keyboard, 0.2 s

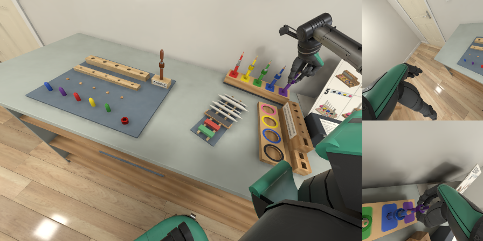R 523 295 532, 6 99 -12, 92 0 40, 15, tips 16 31 124, 24 61 125, 6 61 126, -10 40 58, -21 39 53. L -452 -79 96, 0 100 0, 76 0 -65, 96, tips 15 12 123, 21 -106 124, 4 -106 125, -13 -107 122, -28 -104 102. Base. Head -32 39. Camera 1210, 9 76 65, 99 -12 0

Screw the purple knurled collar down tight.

R> e19 x14
